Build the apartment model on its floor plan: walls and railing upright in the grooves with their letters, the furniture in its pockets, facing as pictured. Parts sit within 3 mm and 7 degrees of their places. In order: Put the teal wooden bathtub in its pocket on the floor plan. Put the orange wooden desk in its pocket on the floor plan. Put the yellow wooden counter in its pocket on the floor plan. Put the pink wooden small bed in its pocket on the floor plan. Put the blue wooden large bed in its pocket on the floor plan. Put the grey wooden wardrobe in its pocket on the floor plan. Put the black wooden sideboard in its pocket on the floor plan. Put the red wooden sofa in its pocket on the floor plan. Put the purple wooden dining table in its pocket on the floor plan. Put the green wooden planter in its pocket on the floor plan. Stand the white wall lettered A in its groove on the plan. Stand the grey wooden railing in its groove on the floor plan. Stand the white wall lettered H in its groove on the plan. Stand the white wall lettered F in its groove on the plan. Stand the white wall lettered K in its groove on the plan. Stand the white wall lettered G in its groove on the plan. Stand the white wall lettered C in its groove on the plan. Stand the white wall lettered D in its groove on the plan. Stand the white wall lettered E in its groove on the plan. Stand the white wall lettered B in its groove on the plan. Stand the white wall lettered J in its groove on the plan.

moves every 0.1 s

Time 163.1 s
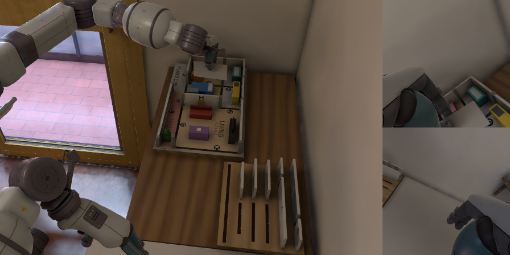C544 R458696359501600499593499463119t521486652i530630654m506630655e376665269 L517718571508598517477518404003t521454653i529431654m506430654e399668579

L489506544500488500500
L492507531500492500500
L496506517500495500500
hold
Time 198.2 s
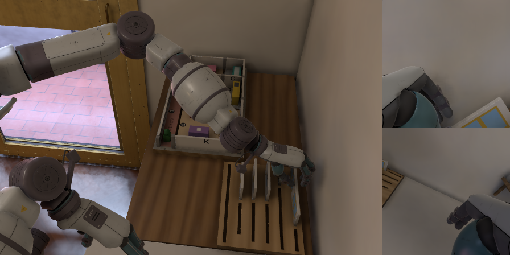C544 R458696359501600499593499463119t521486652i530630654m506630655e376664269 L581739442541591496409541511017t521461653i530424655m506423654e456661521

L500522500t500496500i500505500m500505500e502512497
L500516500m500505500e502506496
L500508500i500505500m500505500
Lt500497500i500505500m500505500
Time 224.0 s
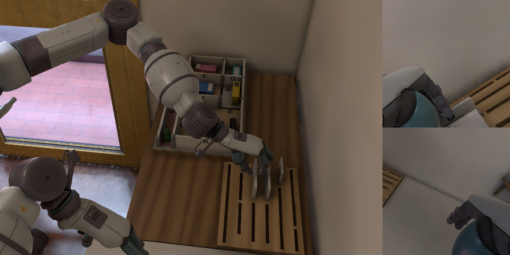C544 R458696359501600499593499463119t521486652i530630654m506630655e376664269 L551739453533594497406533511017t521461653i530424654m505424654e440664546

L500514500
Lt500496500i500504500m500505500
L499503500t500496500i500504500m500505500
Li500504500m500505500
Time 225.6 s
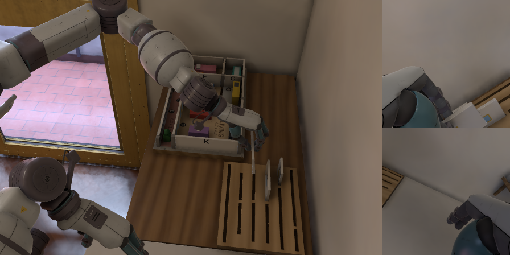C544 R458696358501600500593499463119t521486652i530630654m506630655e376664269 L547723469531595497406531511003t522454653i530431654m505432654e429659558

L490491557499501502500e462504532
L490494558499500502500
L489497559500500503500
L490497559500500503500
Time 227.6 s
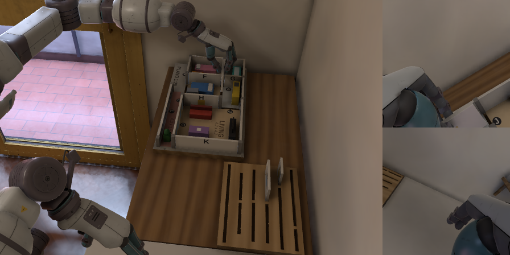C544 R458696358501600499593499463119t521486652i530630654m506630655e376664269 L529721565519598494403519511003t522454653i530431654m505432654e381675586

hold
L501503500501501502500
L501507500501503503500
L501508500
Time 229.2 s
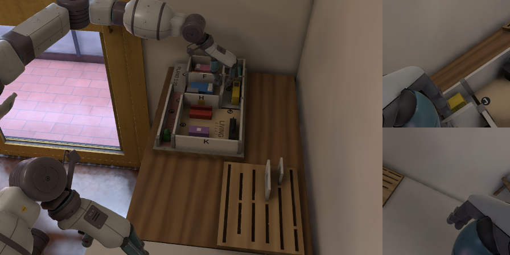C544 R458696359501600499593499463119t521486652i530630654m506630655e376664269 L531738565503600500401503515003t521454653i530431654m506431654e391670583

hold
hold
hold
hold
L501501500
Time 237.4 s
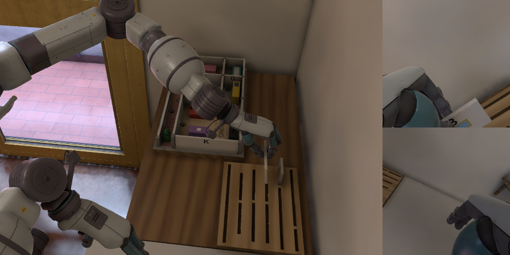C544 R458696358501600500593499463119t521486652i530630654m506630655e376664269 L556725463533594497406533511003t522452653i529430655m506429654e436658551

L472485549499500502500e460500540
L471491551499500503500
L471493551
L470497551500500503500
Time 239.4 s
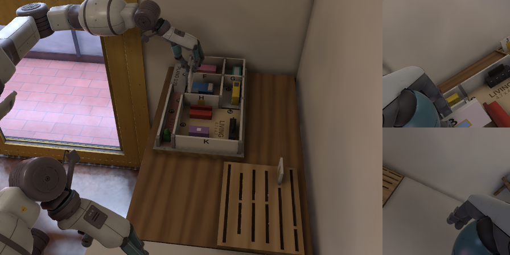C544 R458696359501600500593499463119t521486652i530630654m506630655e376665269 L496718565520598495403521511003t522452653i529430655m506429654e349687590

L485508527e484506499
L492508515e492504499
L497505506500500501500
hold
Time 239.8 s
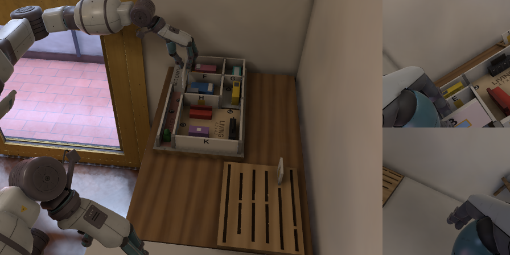C544 R458696359501600499593499463119t521486652i530630654m506630655e376664269 L492721573519598495403520511003t522452653i529430655m506429654e345689589

hold
hold
L499504499501500501500
L498508499502500502500
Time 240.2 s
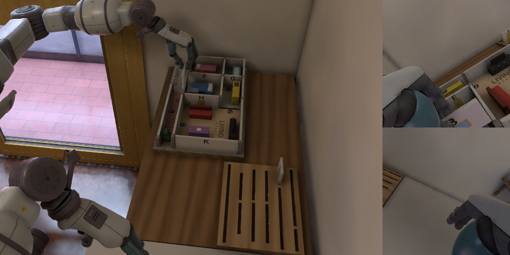C544 R458696359501600499593499463119t521486652i530630654m506630655e376664269 L492722573518598496402518511003t522452653i529430655m506429654e345689589

L499509499
L500507500
L500505502
L500504503
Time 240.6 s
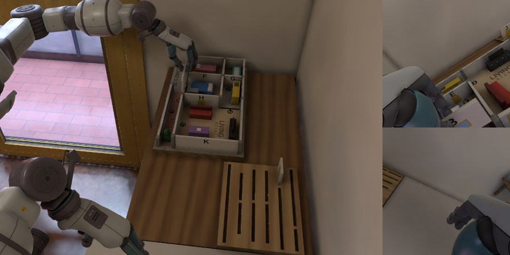C544 R458696358501600499593499463119t521486652i530630654m506630655e376664269 L492725573517598497402517511003t522452653i529430655m506429654e345688590

L500505502
L501507499501500501500
L502513498503500503500e507499500
L503517497504500505500
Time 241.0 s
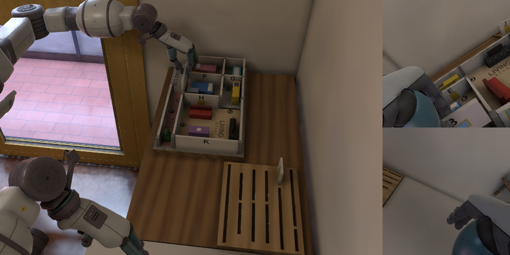C544 R458696358501600499593499463119t521486652i530630654m506630655e376664269 L492729573514599499402514512003t522452653i529430655m506429654e346688590

L503520497503500506500
L503522498502500507500
L503519499502500507500
L503516499501500506500
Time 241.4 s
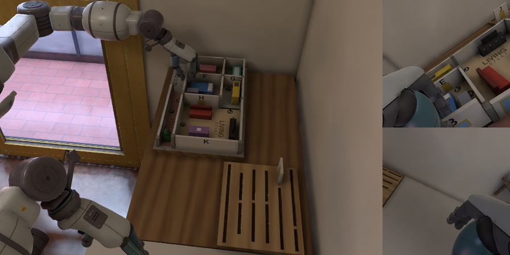C544 R458696359501600499593499463119t521486652i530630654m506630655e376664269 L493737572505600502401505512003t522452653i529430655m506429654e351684590

hold
L500503500
hold
Lt503478491i500515494m500507497
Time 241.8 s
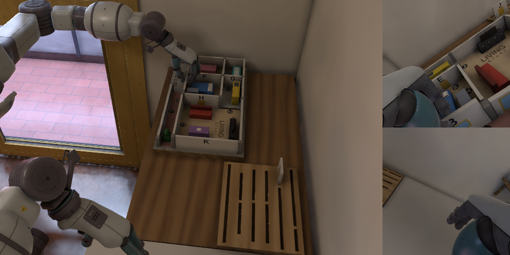C544 R458696359501600499593499463119t521486652i530630654m506630655e376664269 L493738572503600502401503512003t522452653i529430655m506429654e353683590

hold
L501501500e499503500
L501502500501501500500e500503500
L501503500e500502500
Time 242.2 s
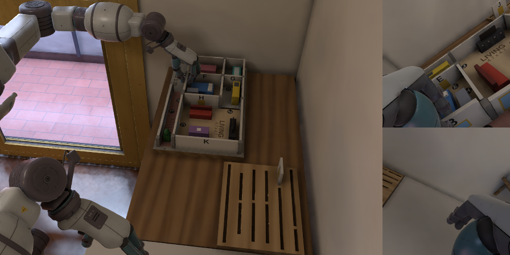C544 R458696359501600499593499463119t521486652i530630654m506630655e376665269 L493739572504600502401503512003t522452653i530430654m506429654e353684590

L501503500
L501503500
L502502500
L503500500499500498500
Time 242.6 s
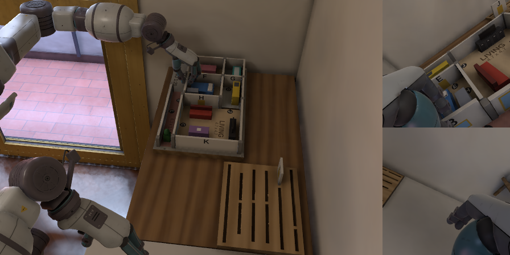C544 R458696359501600499593499463119t521486652i530630654m506630655e376665269 L494740572504600502401503513003t522452653i530430654m506429654e354684590

L501500500499500495500
L498501500499500493500
L494501500499500491500
L493502501499500491500
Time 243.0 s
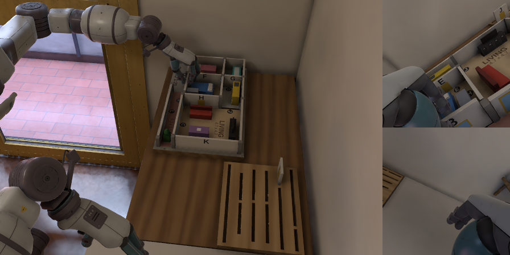C544 R458696359501600499593499463119t521486652i530630654m506630655e376665269 L493740572514599501402513512003t522452653i530430654m506429654e349686590

L493503501499500493500e482512498
L496504500
L498505500
L499505500
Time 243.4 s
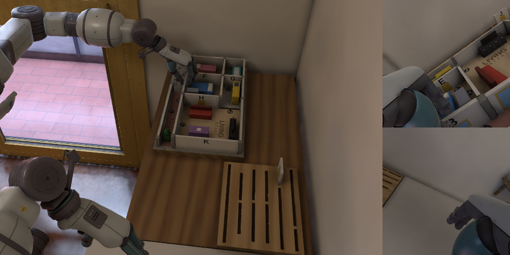C544 R458696359501600499593499463119t521486652i530630654m506630655e376665269 L492742572518598501402518512003t522452653i530430654m506429654e344689589

L499503500
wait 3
L500501500t502487496i499509497m500504499
Lt500498500i500502500m500501500
Lt500501500i500499500m500499500
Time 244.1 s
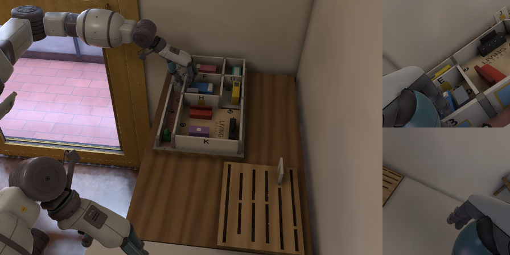C544 R458696358501600499593499463119t521486652i530630654m506630655e376665269 L492742572518598501402518512005t522454654i530429655m506429655e344689589

hold
L500499501t500500499i500499499m500499499
L500497500t500500499i500499500m500499500
L501489499t500503500i500496500m500496500
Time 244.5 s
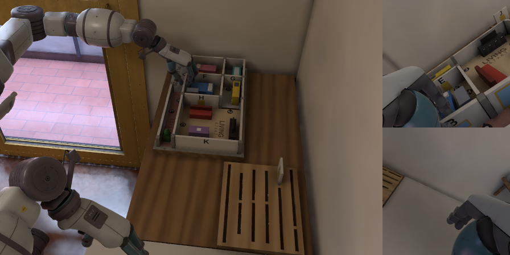C544 R458696359501600499593499463119t521486652i530630654m506630655e376665269 L492742572518598501402518512008t522455653i530427655m506427654e344689590

L503482496t500503500i500497500m500498500
L510474487500500501500t500505500i500496500m500496500e512495501
L517471477i500498500m500498500e522493501
L526475466e532489501
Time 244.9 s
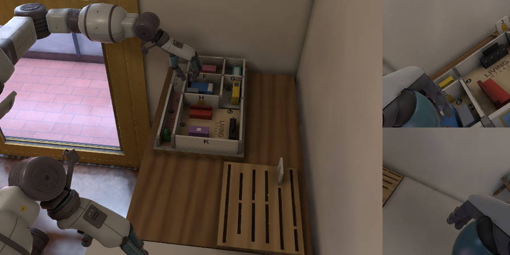C544 R458696359501600499593499463119t521486652i530630654m506630655e376664269 L496731566517598500402517512016t522460653i530423655m506423654e348687590

L531483459500500502500e540485500
L534491454e546483498
L535494453e546484496
L534500453500500501500
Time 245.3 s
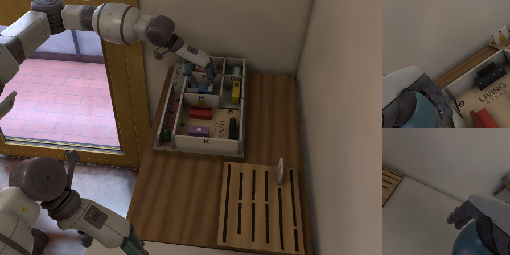C544 R458696358501600499593499463119t521486652i530630654m506630655e376664269 L510728548515599500402515512017t522460653i530423655m506423654e365681589

L534501453500500501500
L534502453
L534502453500500501500
L534502453
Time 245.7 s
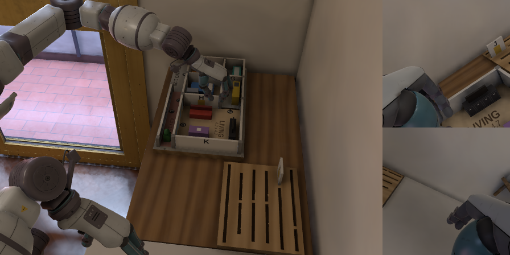C544 R458696359501600499593499463119t521486652i530630654m506630655e376664269 L524728529513599500402513512017t522460653i530423655m506423654e385672585

L534503453500500501500
L534503454
Re500500500 L534502453500500501500e550481474
L534502453e548480471
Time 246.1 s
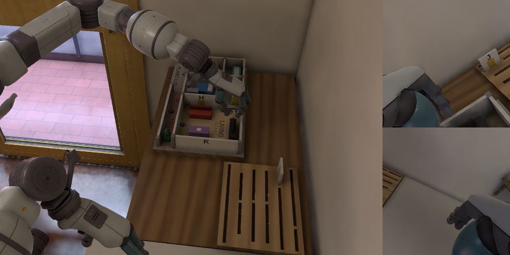C544 R458696359501600499593499463119t521486652i530630654m506630655e376664269 L537729510511599500401511512017t522460653i530423655m506423654e406665576

L535501454
L534503454501499501500
L535502454
L535503453500500501500e544490460
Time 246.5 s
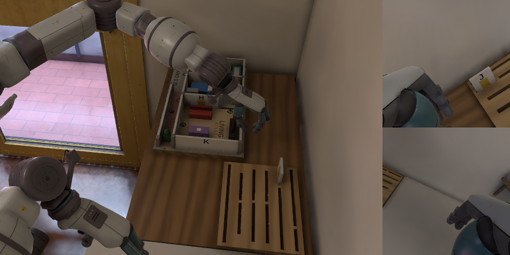C544 R458696359501600499593499463119t521486652i530630654m506630655e376664269 L551730491509600501401509511017t522460653i530423655m506423654e425659562

L534503454e541490459
L534502453500500500500e540492456
L534503454500500500500e537495455
L533505456e534498455
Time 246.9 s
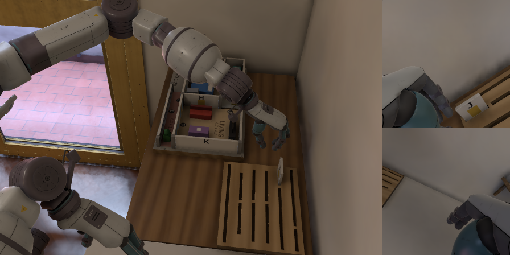C544 R458696358501600499593499463119t521486652i530630654m506630655e376665269 L565732473508600500401508512017t522460653i530423655m506423654e441656544

L530507460500500500500
L522507470
L514508481
L507504493
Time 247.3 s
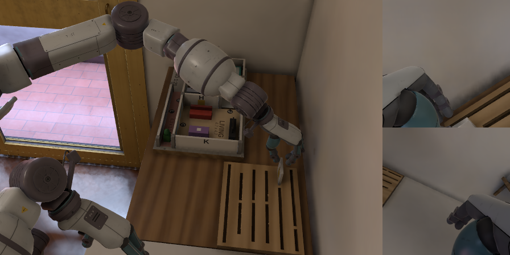C544 R458696358501600499593499463119t521486652i530630654m506630655e376665269 L573734461507600500401507512017t522460653i530423655m506423654e451657530

L502502498500500500500
hold
hold
hold
L500504501
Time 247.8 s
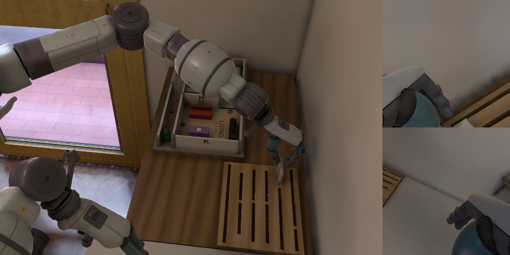C544 R458696358501600499593499463119t521486652i530630654m506630655e376665269 L573735461507600500401507512017t522460653i530423655m506423654e451657529

L499508501
L499514501
L499516500t500499500i499502500m500501500
L500515500t500496500i499505500m500504500
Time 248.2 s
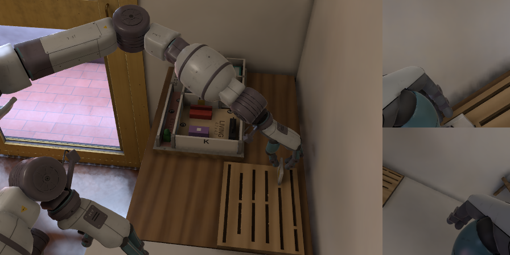C544 R458696359501600499593499463119t521486652i530630654m506630655e376665269 L573740461507600500401507512016t522460653i530424655m506424654e452659529

L500511500i500505500e501501498
Lt500496500i500505500m500504500
Lt500497500i500505500m500504500
Lt500497500i500505500m500504500
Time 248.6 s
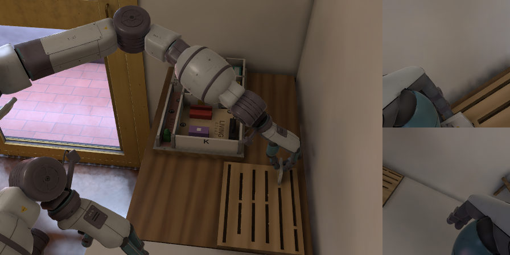C544 R458696358501600499593499463119t521486652i530630654m506630655e376665269 L573742461507600500401507512006t522456653i530430655m506429654e452660529

Lt500501500i500501499m500505500
L500501500i500500499m500502500
Lt501491498i500507498m500501499
Lt501481494i500513496m500503498
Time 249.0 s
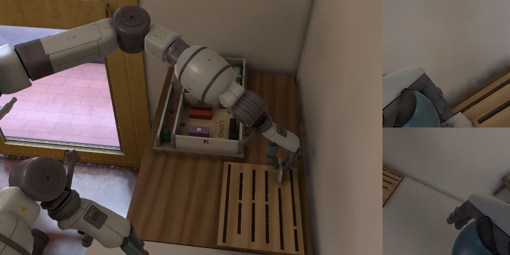C544 R458696359501600499593499463119t521486652i530630654m506630655e376665269 L573742461507600500401507512004t522456653i530432655m506431654e452660529

Lt502475491i499516494m500506497
L500501500
Li499516494m501507497
Lt503478492
hold
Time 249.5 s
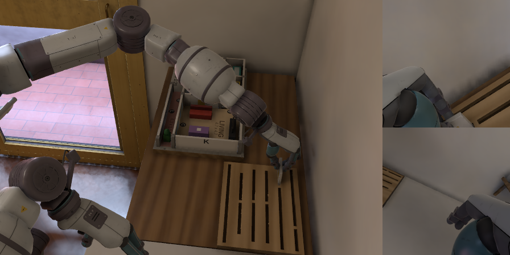C544 R458696358501600499593499463119t521486652i530630654m506630655e376665269 L573742461507600500401507512003t521455653i530432655m506431654e452660529

hold
L500496500
L500490501
L499482502500499500500
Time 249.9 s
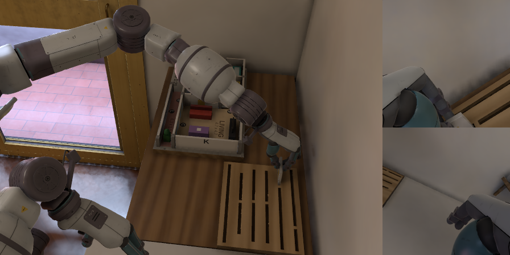C544 R458696358501600499593499463119t521486652i530630654m506630655e376665269 L573741461507600500401507512003t522455653i530433655m506431654e452659529

L497478506500497500500
L493475516499491500500
L489475527499486500500e488487518
L486479535499482500500e485486521
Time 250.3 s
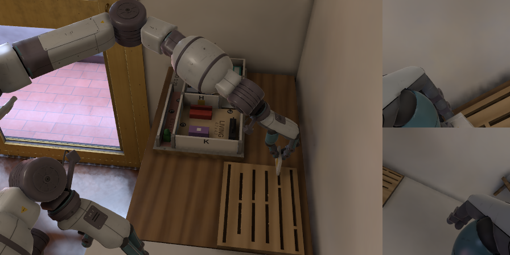C544 R458696358501600500593499463119t521486652i530630654m506630655e376665269 L570732467507600500400507501003t522455653i530433655m506431654e448656534

L485482538499480499500
L484487538500479500500
L484489538500480500500
L484490538500480500500
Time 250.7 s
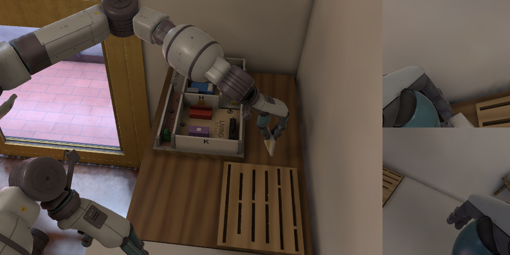C544 R458696359501600500593499463119t521486652i530630654m506630655e376665269 L564725482508600501404508473003t522455653i530433655m506431654e442653543

L484492539499480500500
L484492538499479500500e489496513
L484493538500479500500
L484492537500480500500
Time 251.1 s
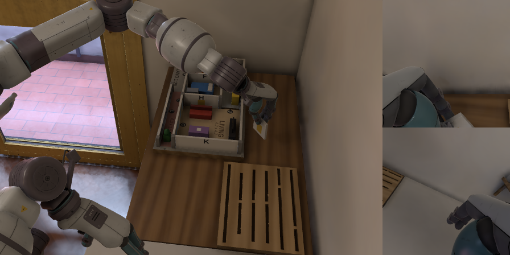C544 R458696359501600500593499463119t521486652i530630654m506630655e376665269 L558722498509600501416508447003t522455653i530433655m506431654e436652550

L484493538500480500500
L485493538500480500500
L485493538500479500500e491499509
L485493538500479500500e492498508
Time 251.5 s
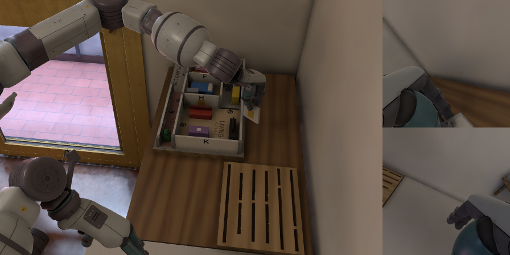C544 R458696359501600500593499463119t521486652i530630654m506630655e376665269 L551719513509600503433508426003t522455653i530433655m506431654e432653555

L484494538501479500500i499516493m500506497e491497508
L484494537501480500500
L484496538501480500500
L485497539500480500500
